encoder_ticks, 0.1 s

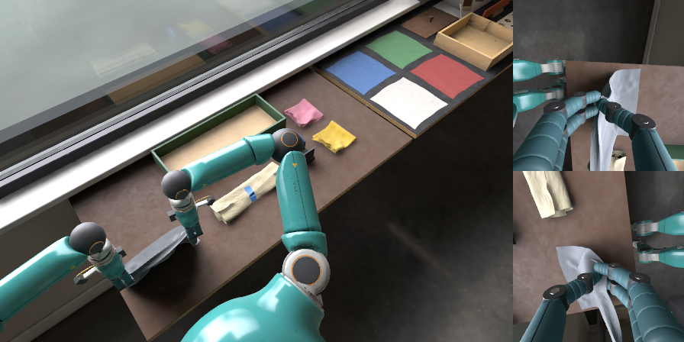R joints 125 64 -75 118 -72 90 93, 418 -105 192, 0 0 -100, -98 18 0, 0, tips 0 -4 143, 12 2 144, -12 6 146. L joints 131 67 -83 120 -69 86 80, 415 117 192, -1 0 -100, 100 0 -1, 0, tips 0 6 143, 12 -6 145, -12 -7 146. Torso joints 377. Base. Camera -88 33 1119, 48 -36 -80, -62 -78 -2
3476,2778,1190,3395,1234,3075,3104,0,0,-4,143,12,2,144,-12,6,146,3542,2814,1102,3410,1266,3023,2954,0,0,6,143,12,-6,145,-12,-7,146,377,0,0,2048

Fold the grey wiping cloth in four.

3471,2788,1178,3437,1228,3048,3124,0,0,4,139,12,-2,142,-12,-1,142,3532,2821,1098,3451,1255,3001,2982,0,0,-2,140,12,0,142,-12,1,143,376,0,0,2048
